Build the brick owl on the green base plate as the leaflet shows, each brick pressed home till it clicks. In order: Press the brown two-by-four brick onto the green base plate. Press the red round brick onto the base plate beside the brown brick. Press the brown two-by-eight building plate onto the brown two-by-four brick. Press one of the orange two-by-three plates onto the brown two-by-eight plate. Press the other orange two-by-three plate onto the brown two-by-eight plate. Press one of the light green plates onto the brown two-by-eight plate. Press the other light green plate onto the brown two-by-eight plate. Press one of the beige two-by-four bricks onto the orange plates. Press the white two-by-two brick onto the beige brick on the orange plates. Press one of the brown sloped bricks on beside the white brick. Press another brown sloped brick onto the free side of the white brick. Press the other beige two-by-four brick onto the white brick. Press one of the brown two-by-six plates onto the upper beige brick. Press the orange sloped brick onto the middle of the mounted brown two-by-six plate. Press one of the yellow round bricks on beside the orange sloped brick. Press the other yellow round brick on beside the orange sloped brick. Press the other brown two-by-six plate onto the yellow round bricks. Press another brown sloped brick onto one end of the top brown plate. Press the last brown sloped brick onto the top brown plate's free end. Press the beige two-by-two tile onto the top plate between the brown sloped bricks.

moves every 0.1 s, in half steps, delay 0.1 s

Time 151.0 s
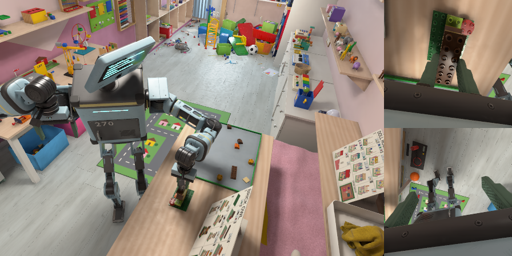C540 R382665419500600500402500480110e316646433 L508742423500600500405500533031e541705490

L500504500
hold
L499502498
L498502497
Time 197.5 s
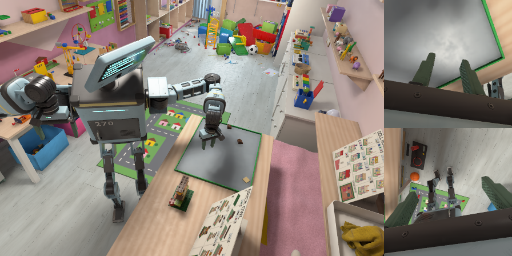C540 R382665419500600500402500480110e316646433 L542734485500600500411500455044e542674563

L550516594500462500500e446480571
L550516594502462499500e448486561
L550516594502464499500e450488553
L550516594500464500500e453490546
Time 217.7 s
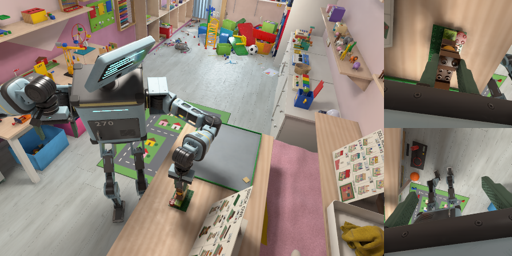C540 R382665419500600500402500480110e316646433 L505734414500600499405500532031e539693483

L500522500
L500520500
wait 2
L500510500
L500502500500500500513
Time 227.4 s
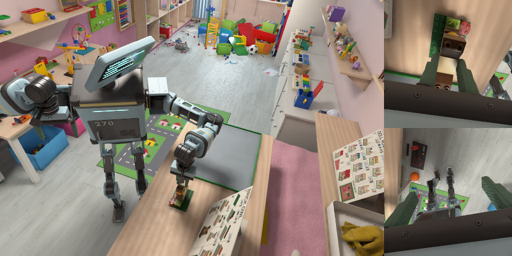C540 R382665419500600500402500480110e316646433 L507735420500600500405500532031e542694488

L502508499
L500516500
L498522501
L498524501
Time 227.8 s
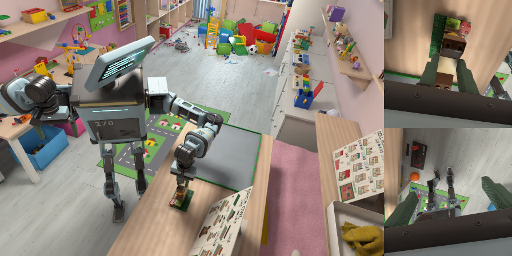C540 R382665419500600500402500480110e316646433 L507736420501600500405501532031e542694488

L498524501
L500524500501500502500
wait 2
L500512500
L498502501501500502513
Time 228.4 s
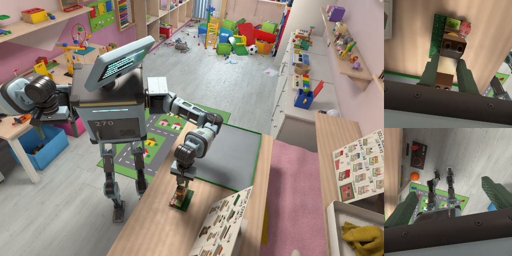C540 R382665419500600500402500480110e316646433 L507736420501600500405501532031e542694488

L498500501
hold
hold
L500494500
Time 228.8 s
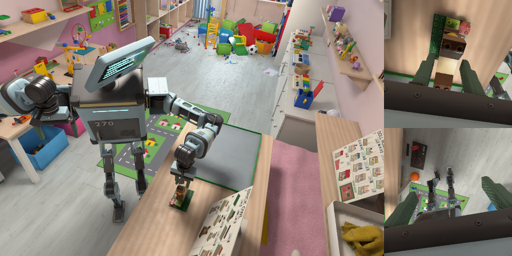C540 R382665419500600500402500480110e316646433 L507736420500600500405500532044e542694488

L502476499e501484497
L500454500
L499440510
L494436525500500500540
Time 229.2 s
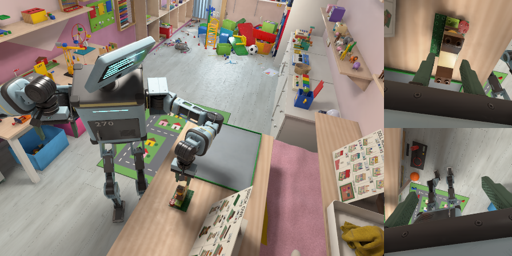C540 R382665419500600500402500480110e316646433 L507729421500600500405500532044e542692487

L488444555500500500540
L483456582500500500540
L479468598500500500540
L476476602503500501532
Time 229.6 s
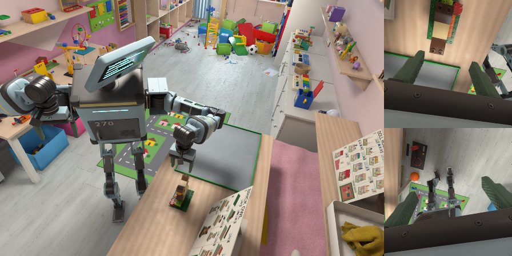C540 R382665419500600500402500480110e316646433 L504718434500600499405500532085e545688493

L478486601503500501500e520484565
L479496591
L485510565
L491520536
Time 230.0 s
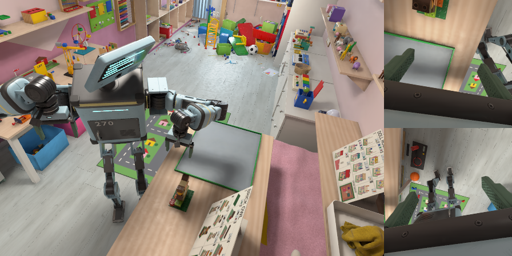C540 R382665419500600500402500480110e316646433 L500715454500600500405501532110e550685507

L495516512
hold
L500502500
hold
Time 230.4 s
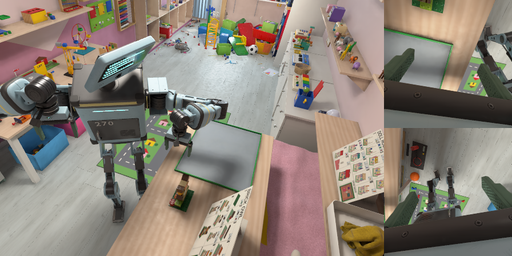C540 R382665419500600500402500480110e316646433 L499718457500600500405500532110e550685510

hold
hold
hold
hold
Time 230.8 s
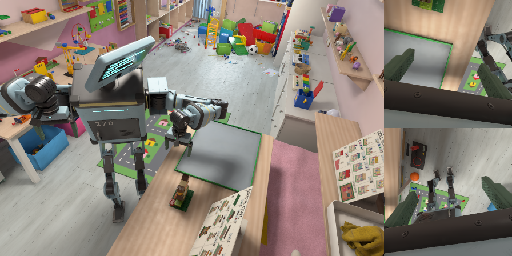C540 R382665419500600500402500480110e316646433 L499718457500600500405500532110e550685510

hold
hold
hold
hold
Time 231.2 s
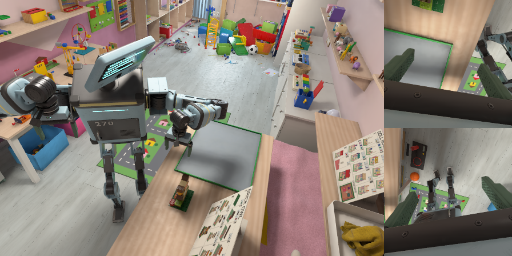C540 R382665419500600500402500480110e316646433 L499718457500600500405500532110e550685510

done
